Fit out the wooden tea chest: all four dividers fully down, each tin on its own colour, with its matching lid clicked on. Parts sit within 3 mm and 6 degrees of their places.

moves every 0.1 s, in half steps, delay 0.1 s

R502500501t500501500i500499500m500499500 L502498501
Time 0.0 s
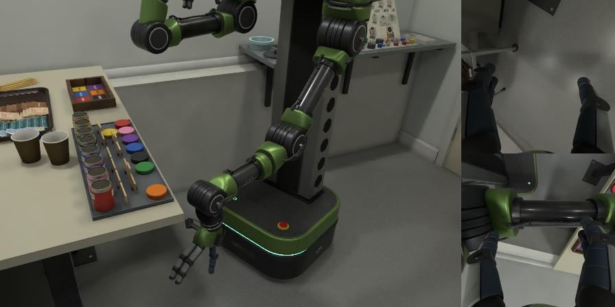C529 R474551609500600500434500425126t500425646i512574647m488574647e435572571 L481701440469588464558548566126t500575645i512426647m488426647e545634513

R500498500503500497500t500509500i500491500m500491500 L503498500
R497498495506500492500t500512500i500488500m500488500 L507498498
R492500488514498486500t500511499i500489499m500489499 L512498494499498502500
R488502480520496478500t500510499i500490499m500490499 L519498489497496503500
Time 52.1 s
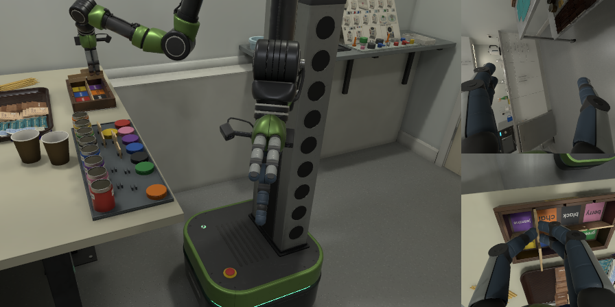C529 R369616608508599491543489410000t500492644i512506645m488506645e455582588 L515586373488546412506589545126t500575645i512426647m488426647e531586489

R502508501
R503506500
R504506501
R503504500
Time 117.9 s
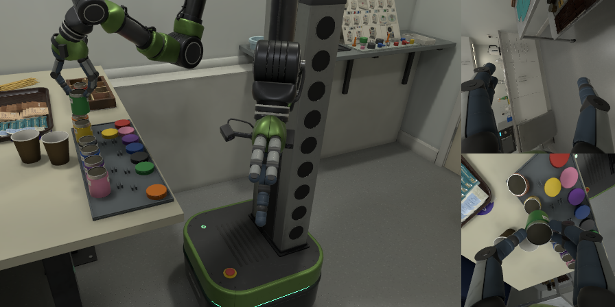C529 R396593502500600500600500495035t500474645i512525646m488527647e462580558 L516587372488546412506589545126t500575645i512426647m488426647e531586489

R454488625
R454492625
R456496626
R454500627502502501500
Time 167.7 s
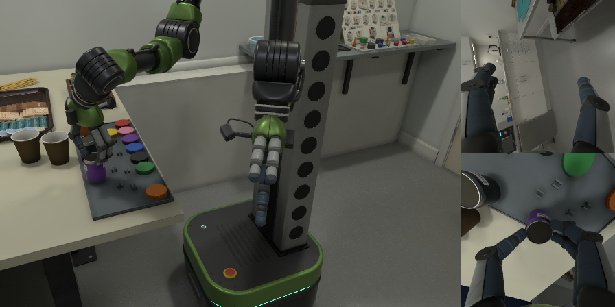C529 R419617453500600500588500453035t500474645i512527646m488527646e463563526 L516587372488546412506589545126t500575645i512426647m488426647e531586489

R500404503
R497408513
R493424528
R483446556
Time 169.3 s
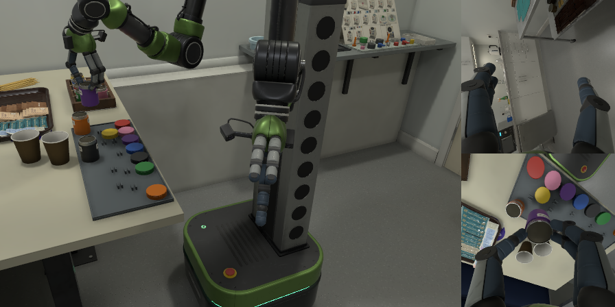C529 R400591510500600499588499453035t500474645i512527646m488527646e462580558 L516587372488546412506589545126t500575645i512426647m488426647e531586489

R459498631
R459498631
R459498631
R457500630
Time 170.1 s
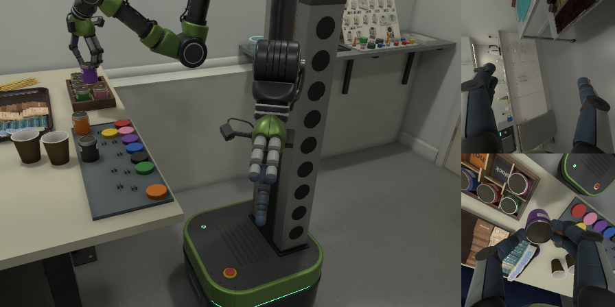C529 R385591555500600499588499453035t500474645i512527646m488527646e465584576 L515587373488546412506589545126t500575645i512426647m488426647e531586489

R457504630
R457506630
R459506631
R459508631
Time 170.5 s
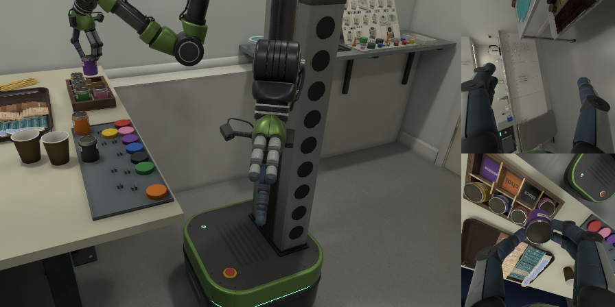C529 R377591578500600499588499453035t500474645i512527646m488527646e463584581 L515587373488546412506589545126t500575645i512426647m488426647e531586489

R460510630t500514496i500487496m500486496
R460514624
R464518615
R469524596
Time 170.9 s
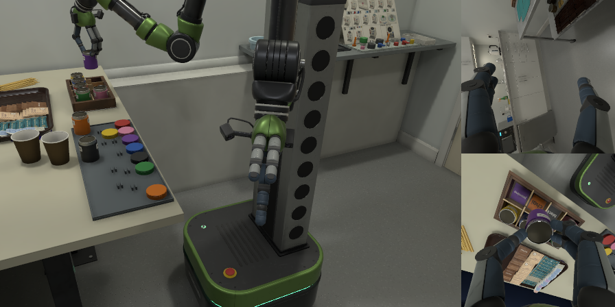C529 R370594601500600499588499453035t500474645i512527646m488527646e459583586 L515586373488546412506589545126t500575645i512426647m488426647e531586489

R480528573
R489528542
R495524519
R501516506
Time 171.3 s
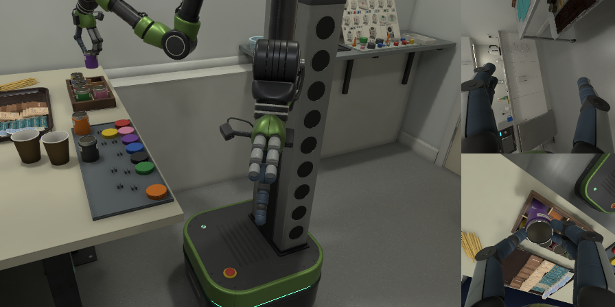C529 R365598615500600499588499453035t500474645i512526646m488526646e456582590 L515586373488546412506589545126t500575645i512426647m488426647e531586489

hold
R503500500
hold
hold
hold
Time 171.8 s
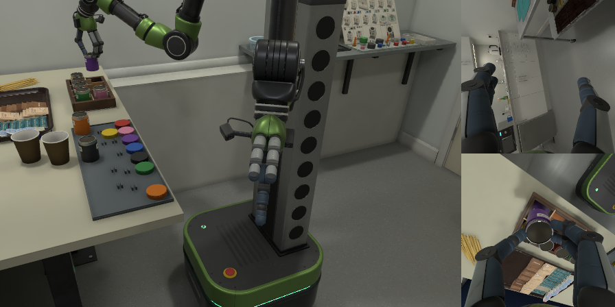C529 R365601616500600500588500453035t500474645i512526646m488526646e457582590 L515586373488546412506589545126t500575645i512426647m488426647e531586489

hold
R503498497
hold
hold
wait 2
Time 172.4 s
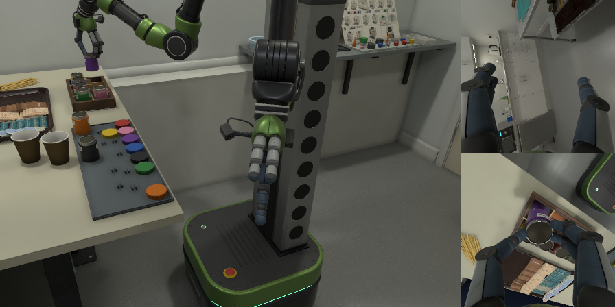C529 R365601615500600500588500453035t500474645i512526646m488526646e457582590 L515586373488546412506589545126t500575645i512426647m488426647e531586489

R501502498497500497500
R500510497495500496500
R500526497
R500540500
R501552498497500500500
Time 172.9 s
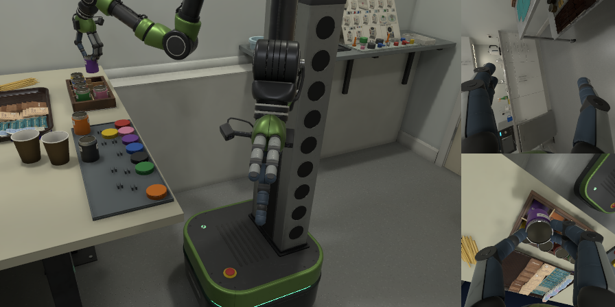C529 R365603615502600498588497453035t500474645i512526646m488526646e456582590 L515586373488546412506589545126t500575645i512426647m488426647e531586489

R503556500
R503554500
R502548501
R502538501
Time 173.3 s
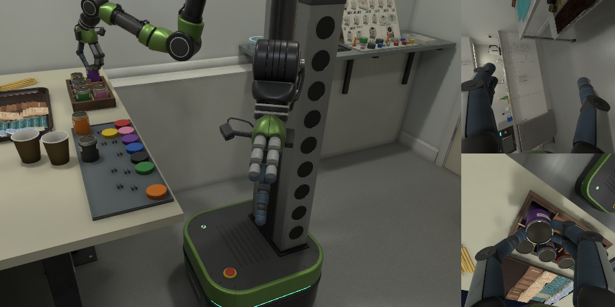C529 R365613615502600497588497453035t500474645i512526646m488526646e459583590 L515586373488546412506589545126t500575645i512426647m488426647e531586489

R503530500
R503520500
R501512498
hold
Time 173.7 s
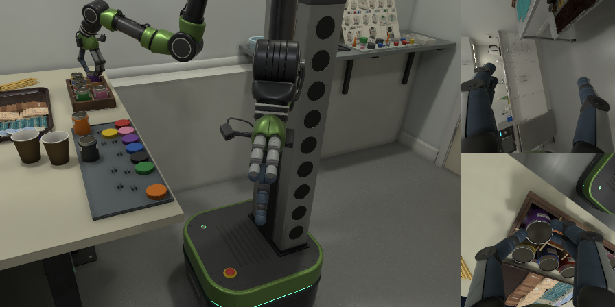C529 R365618615502600497588497453035t500474645i512526646m488526646e461583589 L515586373488546412506589545126t500575645i512426647m488426647e531586489

hold
Rt500510497i500490497m500490497
Rt500503499i500497499m500496499
R502500501t500499500i500501500m500501500
Rt500498500i500502500m500502500
Rt500497500i500503500m500503500
Rt500496500i500504500m500504500
Rt500494500i500505500m500506500
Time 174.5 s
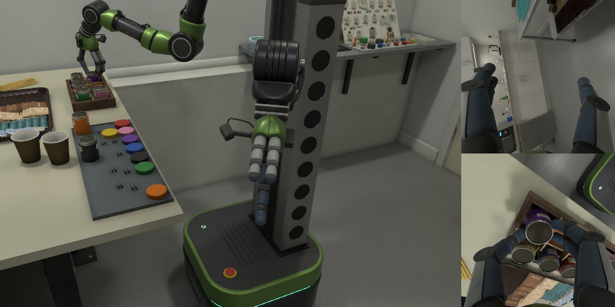C529 R365619615502600497588497453040t500471645i512529646m488529646e461583589 L515587373488546412506589545126t500575645i512426647m488426647e531586489

Ri500503500m500504500
Rm500502500
Rt500499501
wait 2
R503496500
R503490500
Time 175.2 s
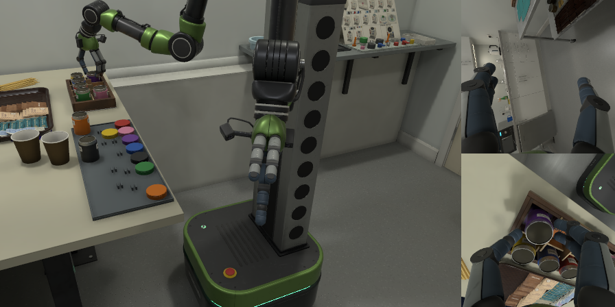C529 R365619615502600497588497453050t500466646i512533646m488533646e461583589 L515586373488546412506589545126t500575645i512426647m488426647e531586489

R503480500
R500462500
R501446498
R504440483
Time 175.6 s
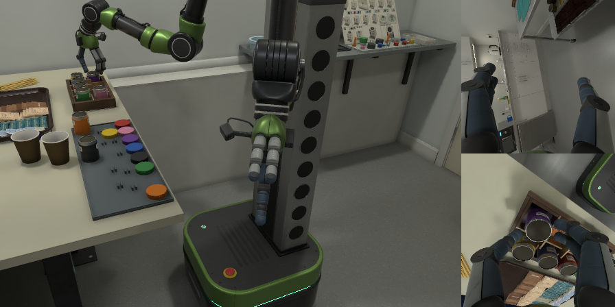C529 R365616615502600497588497453050t500466646i512533646m488533646e461583589 L515586373488546412506589545126t500575645i512426647m488426647e531586489

R511444460
R518456430502502501500
R525466405
R529476387
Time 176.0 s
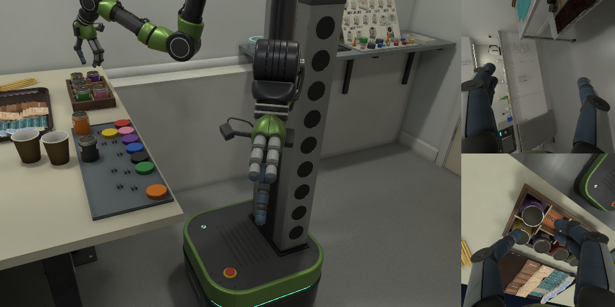C529 R366606609501600497588498453050t500466646i512533646m488533646e460583588 L515586373488546412506589545126t500575645i512426647m488426647e531586489

R532482377
R533486373501502498500
R531490371
R531492371
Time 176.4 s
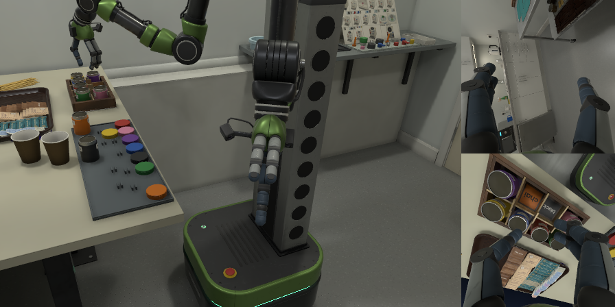C529 R371603588501600498587498452050t500466646i512533646m488533646e464584583 L515587373488546412506589545126t500575645i512426647m488426647e531586489

R531496371
R533498373500502500500
R531500371
R531502371
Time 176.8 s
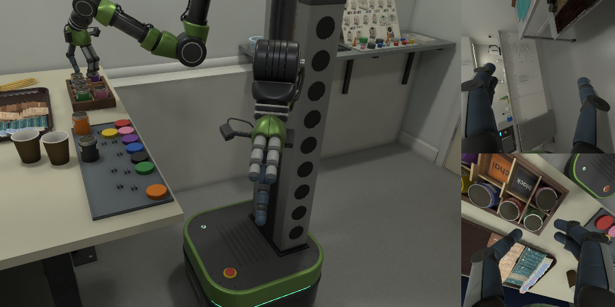C529 R376602565501600499587499451050t500466646i512533646m488533646e465584579 L515587373488546412506589545126t500575645i512426647m488426647e531586489

R531506371
R533508373500500500500
R532512374
R529516380500502500500
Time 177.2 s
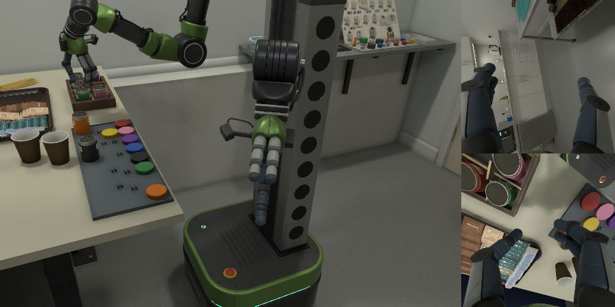C529 R381603543501600500587499450050t500466646i512533646m488533646e464584573 L515587373488546412506589545126t500575645i512426647m488426647e531586489

R528522389
R523530411500502500500
R519534435
R510534465
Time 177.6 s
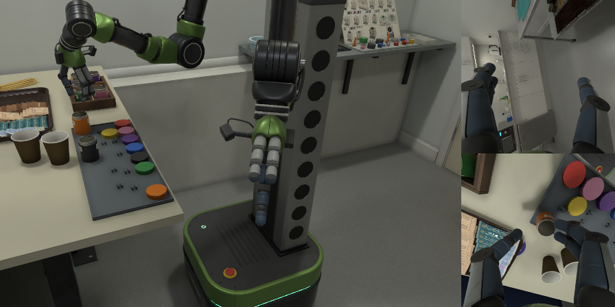C529 R386607523501600500586500449050t500466646i512533646m488533646e462582566 L515587372488546412506589545126t500575645i512426647m488426647e531586489

R506526487
R501516498
hold
hold
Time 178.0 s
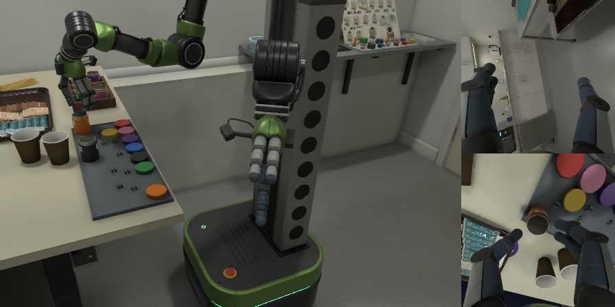C529 R387612518500600500586500449050t500466646i512533646m488533646e463582565 L516587373488546412506589545126t500575645i512426647m488426647e531586489

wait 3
R500498503
R499500504
hold
hold
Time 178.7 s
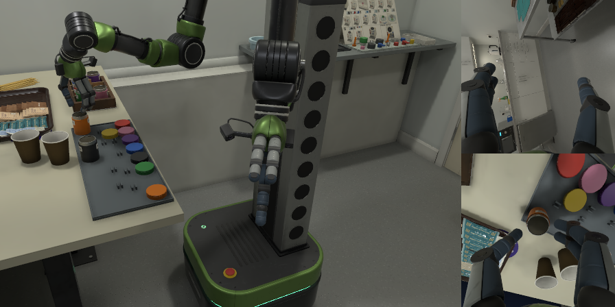C529 R387612518501600500586500449050t500466646i512533646m488533646e463582565 L515587373488546412506589545126t500575645i512426647m488426647e531586489

hold
R502498501499498502500
R500500503499494502500
R500502503500490500500
R497506503500486500500
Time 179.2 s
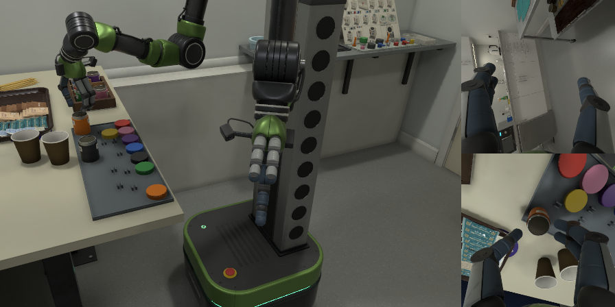C529 R387612518500600500587500451050t500466646i512533646m488533646e463582565 L515587372488546412506589545126t500575645i512426647m488426647e531586489

R499516502500486500500
R499526502500488500500
R500530503
R500528503
